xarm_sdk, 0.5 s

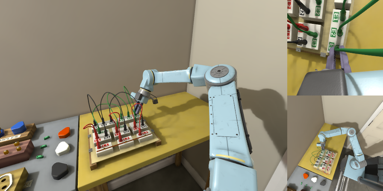R 571 6 66, -20 54 -82, 94 34 0, 10. Camera 0 198 426, 84 -35 -41, -39 -92 -4
arm.set_servo_cartesian([570.9, 5.8, 66.4, -179.7, -35.0, 109.9])
arm.set_gripper_position(123)

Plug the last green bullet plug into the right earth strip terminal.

arm.set_servo_cartesian([569.6, 5.3, 64.4, -179.8, -34.9, 109.9])
arm.set_gripper_position(266)
